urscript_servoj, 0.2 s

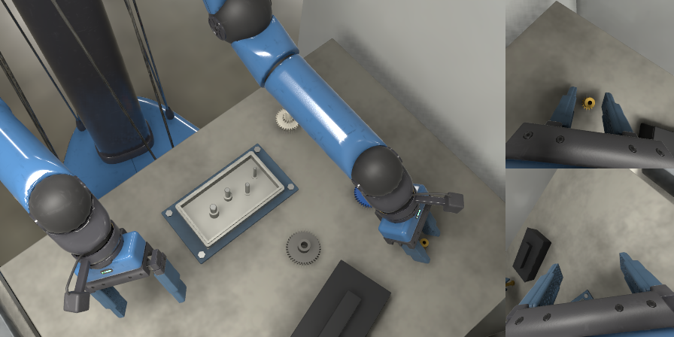R joints -22 5 101 0 -73 -139, 548 -27 123, 50 21 -84, -23 -91 -36, 94. L joints 17 20 64 -17 -52 -151, 629 438 38, 45 37 -81, 64 -77 0, 43. Torso joints 814. Base. Camera 762 52 981, -37 16 -91, 40 92 0
servoj([-0.3809, 0.0866, 1.7622, 0.0054, -1.2761, -2.4306]) # right
rq_move(0) # right
servoj([0.2989, 0.3474, 1.1207, -0.2918, -0.9067, -2.6310]) # left
rq_move(139) # left
set_torso([0.814])
set_base([0.000, 0.000, 0.0000])

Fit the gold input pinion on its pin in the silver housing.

servoj([0.2989, 0.3483, 1.1200, -0.2916, -0.9068, -2.6312]) # left
rq_move(247) # left
set_base([0.000, 0.000, 0.0001])
